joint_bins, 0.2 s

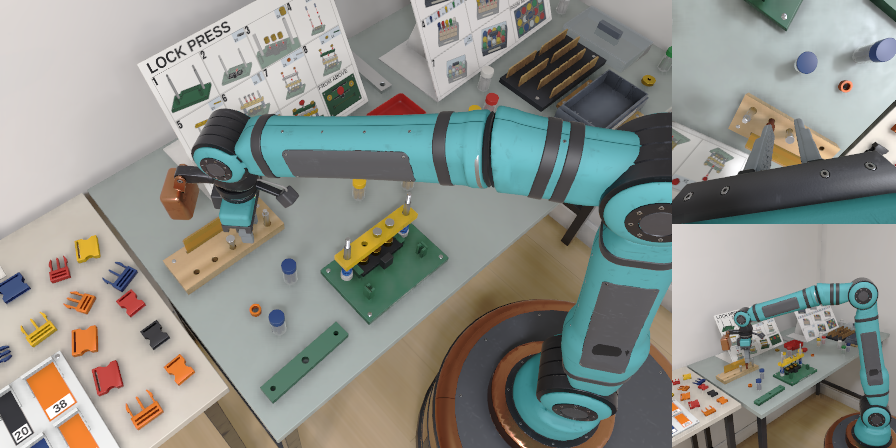R joints -12 6 102 -1 72 -12, 695 129 91, 0 -1 -100, -41 91 -1, 29. Camera 304 525 949, 26 -47 -84, -88 -48 0

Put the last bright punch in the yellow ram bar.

127 133 123 130 128 128 68
